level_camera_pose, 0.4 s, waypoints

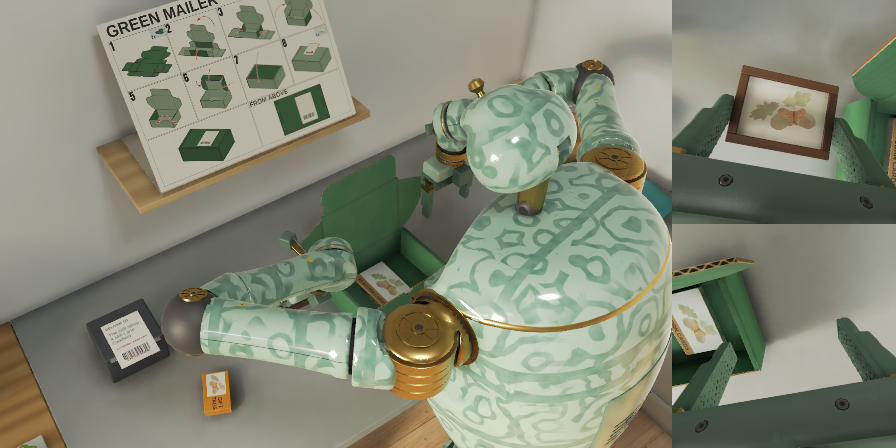R 212 1062 1140, -1 100 -1, 81 1 59, 94. L -97 1102 927, -36 84 41, 82 7 57, 90. Base. Camera 1982, -1 70 71, 100 2 0
R553765535499600499581501559094 L476775482464584541582507557090 B500500500

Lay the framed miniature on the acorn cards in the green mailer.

L509773494466582545582502558087
